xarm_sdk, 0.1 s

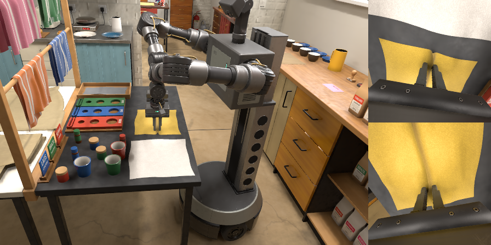R 426 -78 13, 0 0 -100, 98 -20 0, 14. L 460 76 13, 0 0 -100, 98 -20 0, 13. Base. Camera 694 1143 722, -28 -80 -52, -95 30 5
right.set_servo_cartesian([425.9, -77.9, 13.1, 179.9, -0.1, 78.5])
right.set_gripper_position(109)
left.set_servo_cartesian([459.7, 76.0, 13.1, 179.9, 0.2, 78.5])
left.set_gripper_position(103)
base.move(0.0, 0.0, 0.0)

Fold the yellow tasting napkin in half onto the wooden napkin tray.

right.set_servo_cartesian([426.7, -78.7, 10.0, 179.9, -0.1, 78.5])
right.set_gripper_position(63)
left.set_servo_cartesian([460.0, 75.9, 10.0, 180.3, -0.1, 78.5])
left.set_gripper_position(64)
